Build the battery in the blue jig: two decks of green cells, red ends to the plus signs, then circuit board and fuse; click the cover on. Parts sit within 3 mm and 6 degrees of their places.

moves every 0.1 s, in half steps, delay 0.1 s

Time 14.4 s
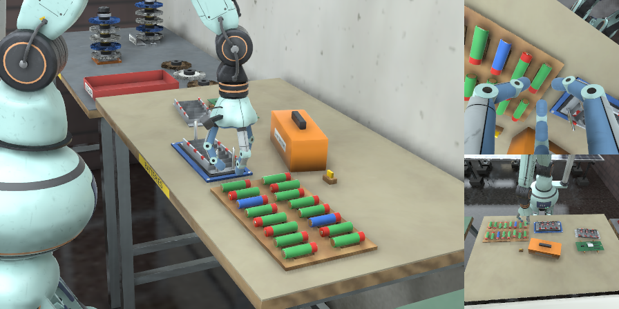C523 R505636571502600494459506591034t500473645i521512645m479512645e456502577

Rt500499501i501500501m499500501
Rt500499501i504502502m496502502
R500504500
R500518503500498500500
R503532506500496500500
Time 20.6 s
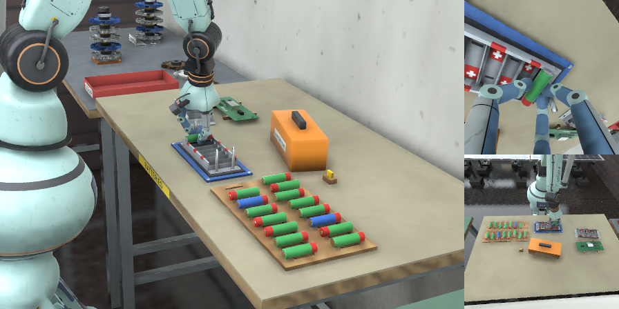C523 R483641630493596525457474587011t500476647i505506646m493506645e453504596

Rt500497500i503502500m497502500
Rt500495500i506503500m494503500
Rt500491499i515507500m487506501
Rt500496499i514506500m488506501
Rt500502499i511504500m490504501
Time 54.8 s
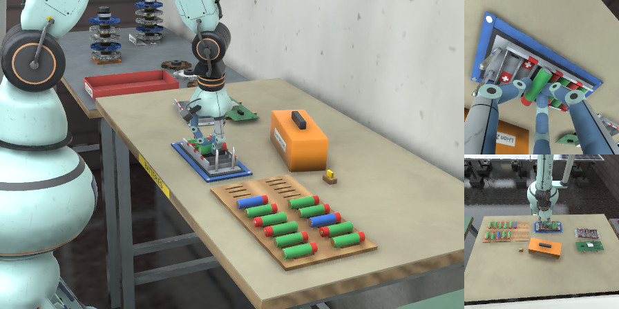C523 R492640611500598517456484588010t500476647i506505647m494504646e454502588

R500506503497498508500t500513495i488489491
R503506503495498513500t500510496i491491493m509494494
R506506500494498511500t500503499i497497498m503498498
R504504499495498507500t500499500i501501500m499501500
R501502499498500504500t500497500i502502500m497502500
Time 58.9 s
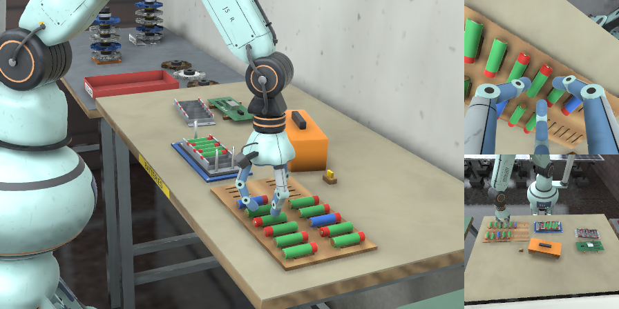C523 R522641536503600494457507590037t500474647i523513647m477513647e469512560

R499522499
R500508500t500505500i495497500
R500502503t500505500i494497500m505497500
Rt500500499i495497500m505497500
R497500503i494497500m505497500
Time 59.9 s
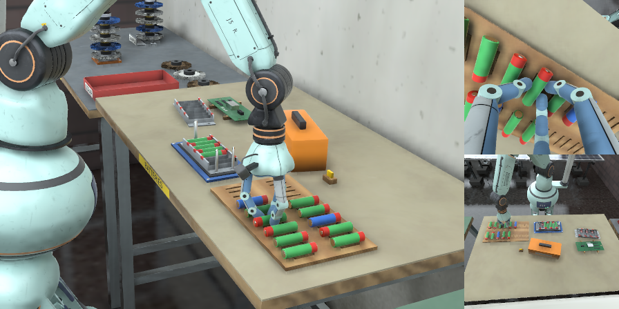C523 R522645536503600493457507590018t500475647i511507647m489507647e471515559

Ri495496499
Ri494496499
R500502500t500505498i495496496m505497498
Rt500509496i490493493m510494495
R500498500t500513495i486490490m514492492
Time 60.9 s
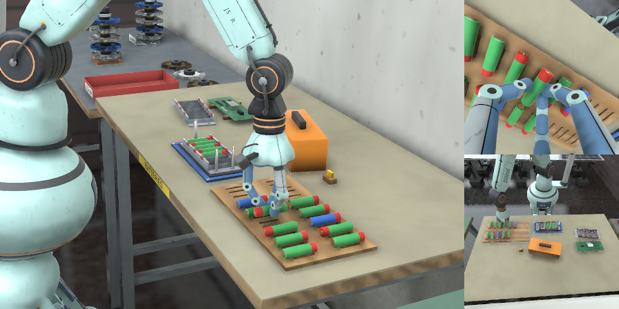C523 R522638536503600493457507590011t500476647i504506646m492505645e467511560

R481442550503500500500
R473466571506500500500
R467488585510500502500i491490493m509493494
R465498592513502502500
R464500593513502502500
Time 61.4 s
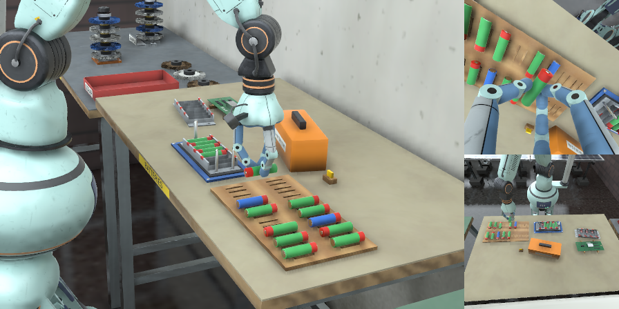C523 R516626551503600497457504590011t500476647i504505646m492505645e456502568

R462500592514500501500
R462500592514500501500
R462500592514500501500
R464500593514500501500i492489493m509492494
R464500593514500501500
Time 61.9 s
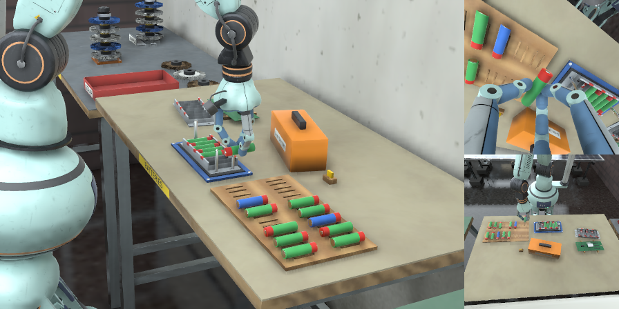C523 R506626577503600509457493590011t500476647i504505646m492505645e449498576

R464500593513500502500
R465502589510502502500
R470508579
R481528553504500499500
R490548528
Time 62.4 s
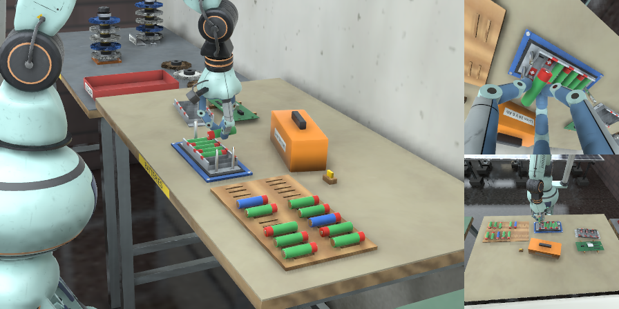C523 R496626601502599517458485590011t500476647i505505646m492505645e444496582

R497548511
R499538501i493490494m508492495
R499520499
hold
R500500500t500514494m507493495
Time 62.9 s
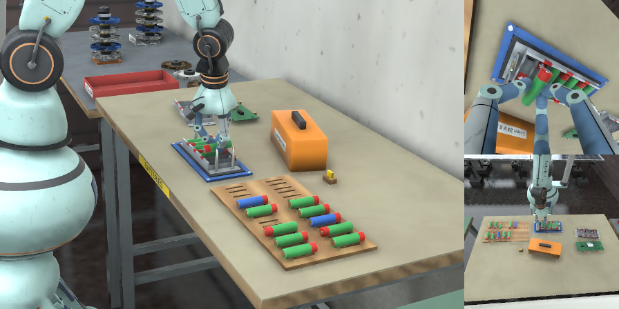C523 R495637605502598518458484589011t500476647i505505646m492504645e452500585

hold
R500502500
R500510503501498499500
R498520504
R494518503500498497500
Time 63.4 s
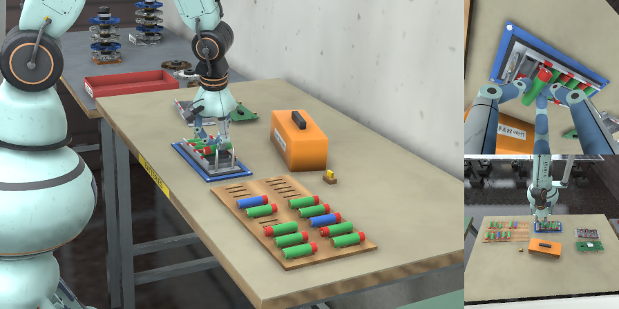C523 R495638606503598519457484589011t500476647i505505646m492504645e453501585

R493508498
R496504498500500500500
R499506499500500503500
R500506503497498508500i494490495m507492495
R503504503495498513500t500511496i495493496m505494496
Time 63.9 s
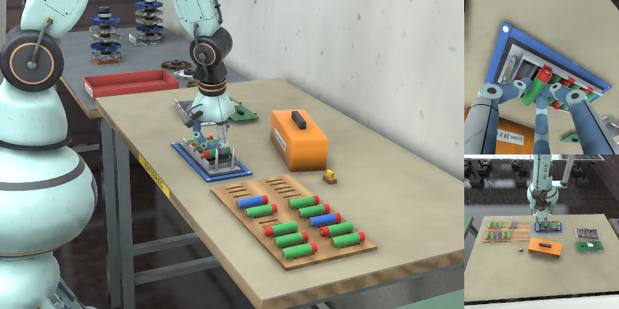C523 R494641606503598519456484589011t500476647i505505646m492505645e455502586

R504504502494498511500t500504499i498497499m502498499
R504502499495500507500t500499500i501500500m499501500
R501502499498500504500t500497500i503502500m497502500
Rt500495500i505502500m495502500
R500500500t500492499i518509500m487507501
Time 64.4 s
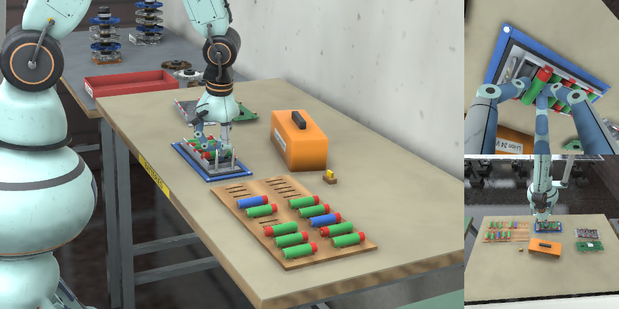C523 R495642606495599515456484589015t500473647i506506646m491506645e457504587

Rt500496499i521510500
Rt500502500i521510500
Rt500506500i515507499m495503500
R500498500m496502500
R499484501i502501500
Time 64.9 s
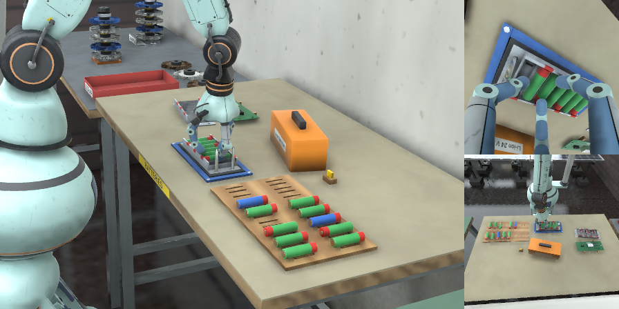C523 R495641606495599515456484589042t500472647i529517645m479512646e457504587

R500466500i494497502m499501501
R503444494i492496502
R506436483m501500500
R519454455
R530478429497500500500i498499500
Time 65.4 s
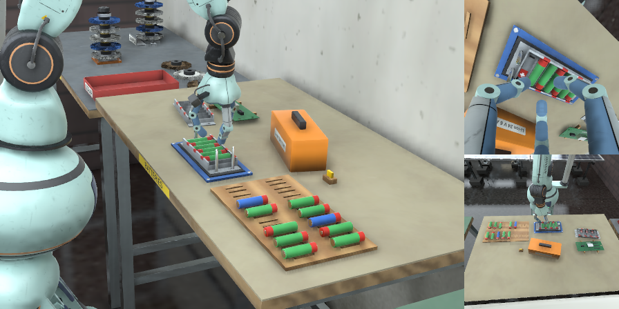C523 R496629603495599515456484589039t500473647i524514647m477514647e449499584

R538494411493500498500
R539500401492502497500
R541500400492502497500
R540500398490502498500
R541502400489502497500
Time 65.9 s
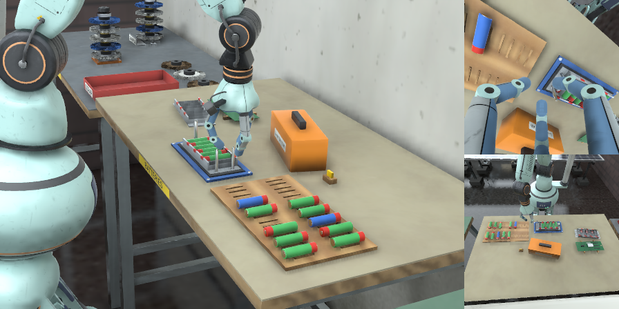C523 R506628578497599510457490590037t500473647i523513647m477513646e452499576

R541502400489500497500
R539502401489500497500
R538504402490502495500
R533520418
R525538439496500498500
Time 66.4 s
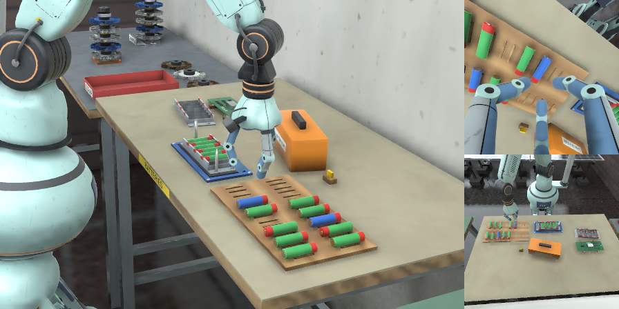C523 R516628551500600502458498591037t500473647i523513647m477513646e458503567

R514544465
R505538487
R501522499
hold
hold
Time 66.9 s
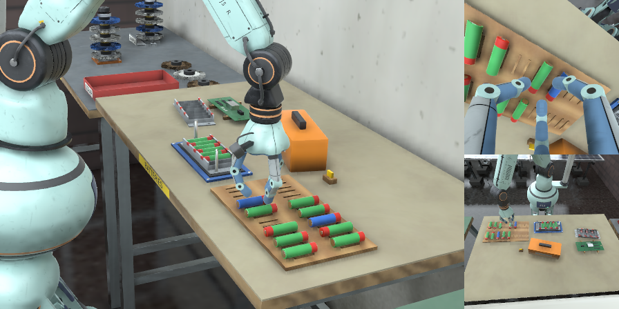C523 R519637544500600501458499591037t500473647i523513647m477513646e466509562

R500500500
R500502500
R500516503
R498530504497498500500
R498536504
R500534503t500505500i495497500m504497500
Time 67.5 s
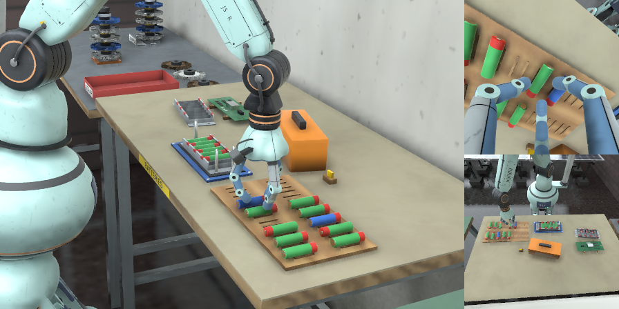C523 R519640545500600500458500591037t500473647i523513647m477513646e468511562

R500522500
R500510500t500505500i495497500
R499502501t500506500i495497500m504498500
R497500503t500501500i495497500m504498500
R498500504i495497499m504498500
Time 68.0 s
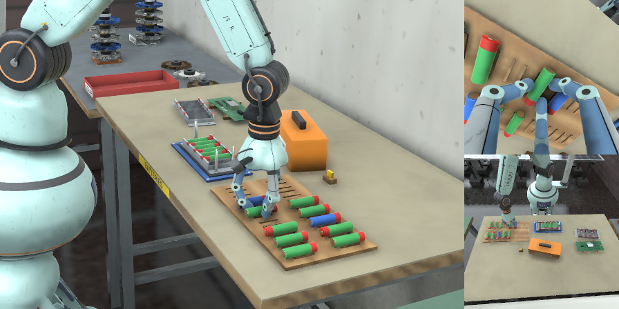C523 R519645545500600499457501590026t500478648i517510647m482510647e471514562

R498500504i494497499m504497500
Ri495497500m504497500
Ri495497500m504497500
Ri495497500m505497500
Ri494496499m505497500
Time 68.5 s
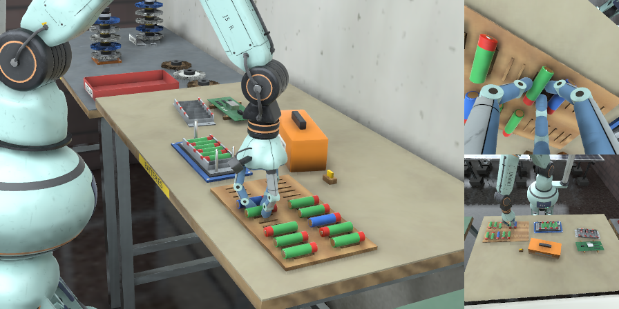C523 R519645545500600499457501590019t500476648i511507647m487507647e470513562

Ri494496499m506497499
Ri494495499m506496499
Rt500507498i495496497m505497497
Rt500511495i491493493m508494494
R500498500t500516493i487490490m512491491
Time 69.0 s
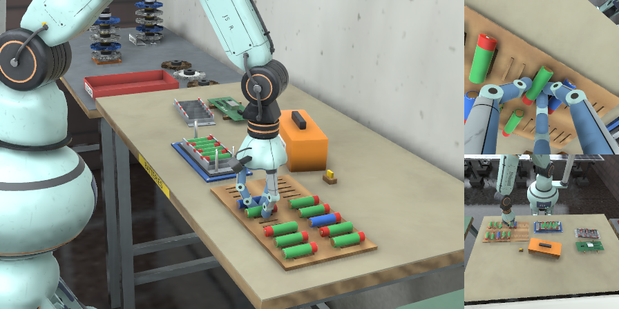C523 R519645546500600499457501590013t500475648i507506648m492506647e470513562

R500484500
R500464500t500514494m510491493
R498436504i489489492
R497418511
R487426536503500500500m509491494
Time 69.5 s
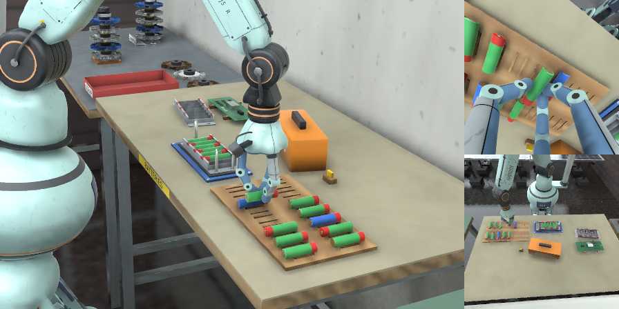C523 R518635546500600499457501590011t500477647i506506647m493506646e466509563

R476448563506500500500
R468474581508502500500
R464492593511500500500i490488491m508490493
R462500600513500499500
R462500600514500498500
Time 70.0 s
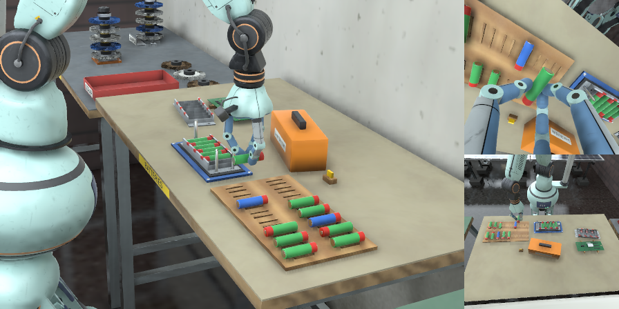C523 R511626566501600506457495590011t500476647i506505646m493505646e454500571

R462500600516500499500i491489492m508491494
R462500600513500499500
R462502598511502500500
R465506589510502499500
R475524564t500515494i492488493m507491495
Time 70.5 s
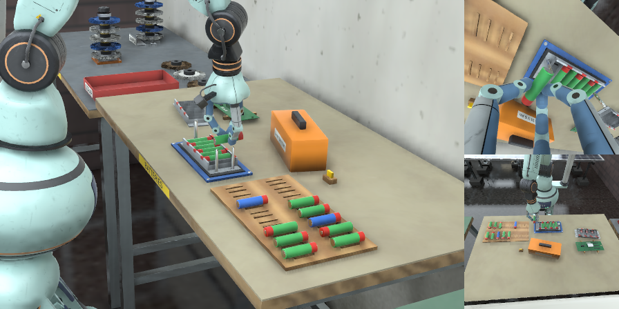C523 R501626591502599516458487590011t500476647i506505646m493505645e446497579

R486544535
R495550515
R498542504
R500524500
hold
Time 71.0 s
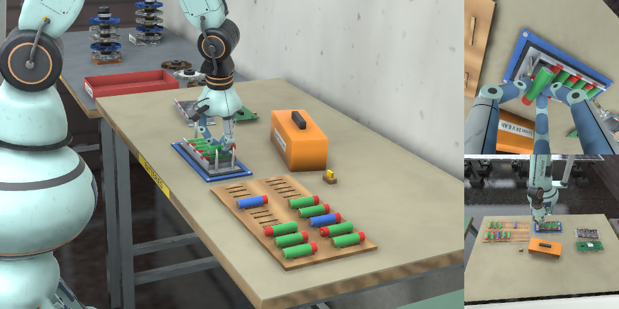C523 R497636601502598518458484589011t500476647i506505646m493505646e452500583

Ri492488493m506491495
hold
R500502500
R499510501500498500500
R497520503500496500500t500516493i493488493m505491495
R496516501500496500500
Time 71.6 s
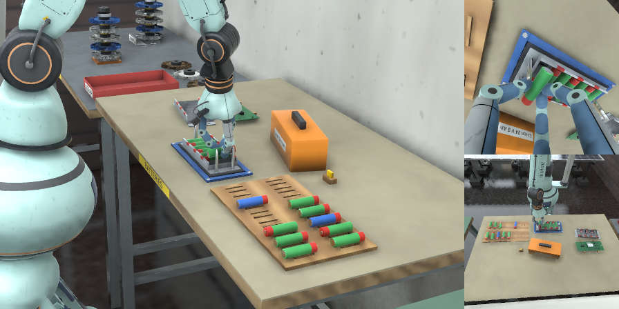C523 R497638601502598518457484589011t500476647i506505646m493504646e454501583

R493508498
R494506497
R497506500500500503500i494488494m504491496
R500506503497500508500
R501504501495498513500t500512495i494493496m504494497
